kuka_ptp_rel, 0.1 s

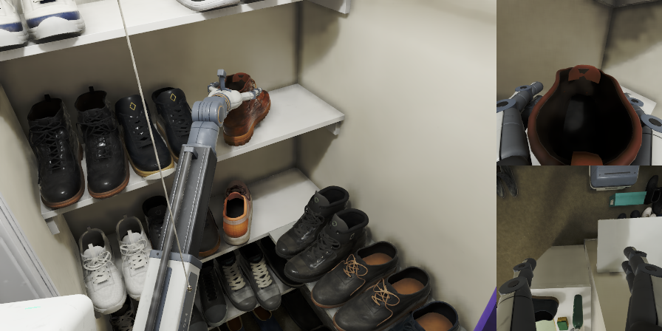R joints 20 113 269 0 -114 -110, 644 -386 315, 0 0 -100, 0 100 0, 126, tips 0 -75 146, 12 74 147, -12 74 147. L joints 52 120 223 3 -41 87, 551 792 553, 63 75 -20, 76 -64 0, 113, tips 0 69 144, 12 -61 146, -12 -61 147. Torso joints 602. Camera 138 -193 1060, 32 74 -59, 89 -44 -6

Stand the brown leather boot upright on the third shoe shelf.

L: PTP_REL {A1 0.02, A2 0.32, A3 -3.4, A4 0.01, A5 -0.31, A6 0.00}
L: GRIP(114.0)
